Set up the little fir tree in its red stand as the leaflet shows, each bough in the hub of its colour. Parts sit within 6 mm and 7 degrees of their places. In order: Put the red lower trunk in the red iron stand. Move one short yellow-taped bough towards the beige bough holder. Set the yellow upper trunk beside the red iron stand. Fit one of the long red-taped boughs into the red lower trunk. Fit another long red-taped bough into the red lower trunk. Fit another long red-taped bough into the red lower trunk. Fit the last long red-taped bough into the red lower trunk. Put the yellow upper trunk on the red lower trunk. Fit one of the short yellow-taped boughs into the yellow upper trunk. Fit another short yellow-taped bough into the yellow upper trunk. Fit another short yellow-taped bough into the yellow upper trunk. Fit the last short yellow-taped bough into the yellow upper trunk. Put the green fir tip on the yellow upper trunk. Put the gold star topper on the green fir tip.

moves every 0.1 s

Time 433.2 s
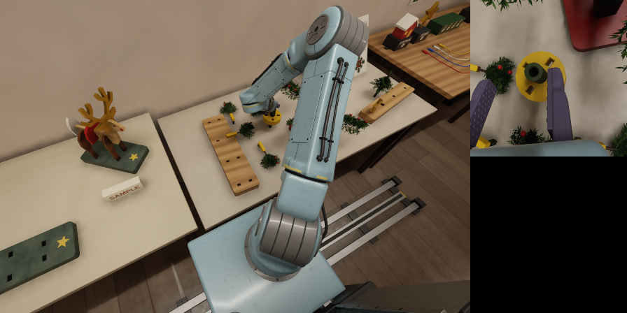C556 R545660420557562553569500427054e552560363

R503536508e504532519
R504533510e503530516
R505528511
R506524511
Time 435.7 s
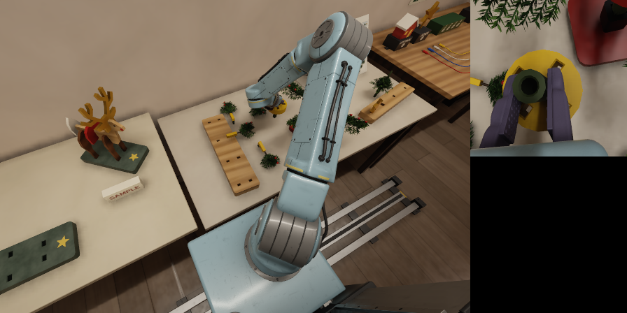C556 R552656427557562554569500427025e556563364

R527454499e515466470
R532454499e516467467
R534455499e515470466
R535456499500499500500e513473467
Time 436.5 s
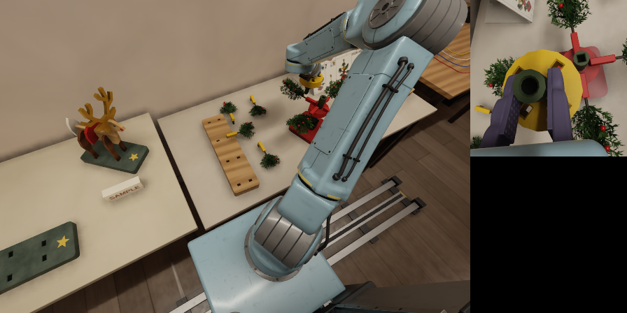C556 R578622425556562554570500428025e566540338

R508492500
hold
hold
hold
R508502499
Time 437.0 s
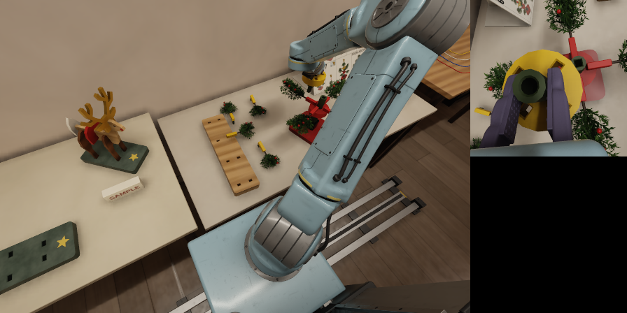C556 R579621425556562554570500428025e566539336

R518504498
R528505497
R532506497
R530507498e518507495
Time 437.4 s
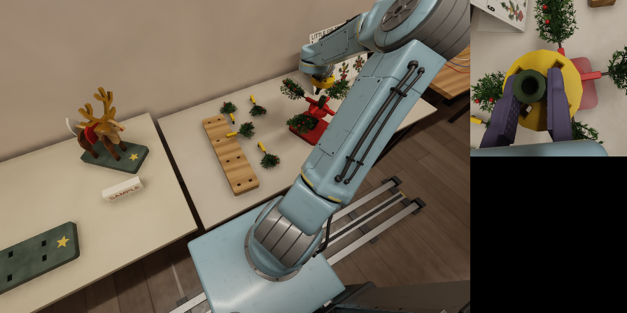C556 R590623424556562554569500428025e571540335

R524508498
R513508498
R504507499
R500509500
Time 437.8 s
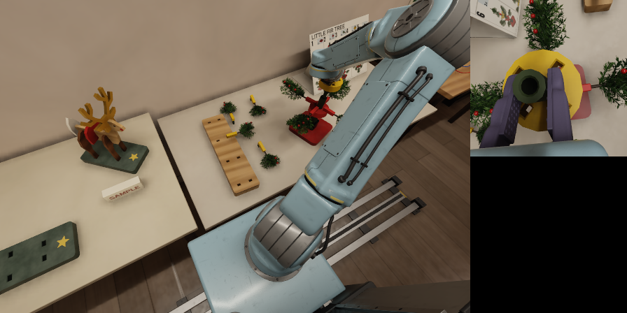C556 R596627424556562554570500428025e576543334

R499511500
R500514500
R500515500
R500513500
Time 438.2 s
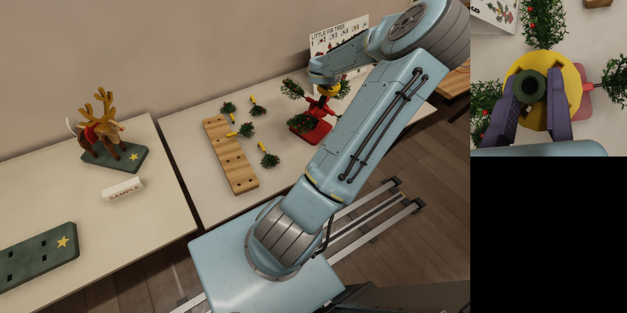C556 R596631424556562554570500428025e577546337

R500508500
hold
hold
hold
R500502500500500500519
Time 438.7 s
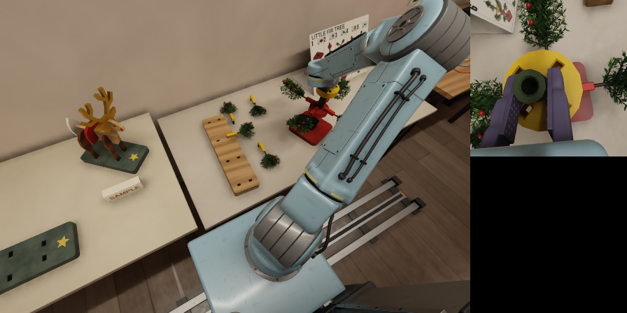C556 R596634424556562555570500428025e577547338

hold
R500501500
hold
hold
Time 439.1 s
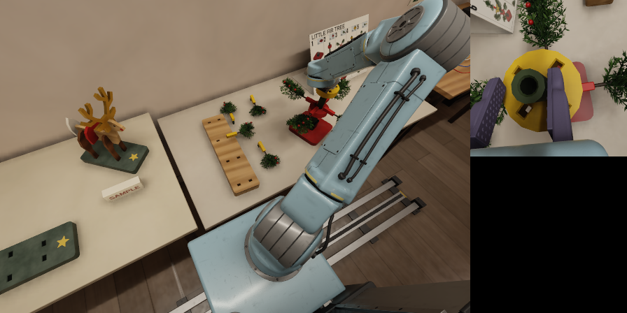C556 R596634424556562555570500428044e577547338

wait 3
R500498497
R499493493
R493483487e495484485
R487473483e489477479
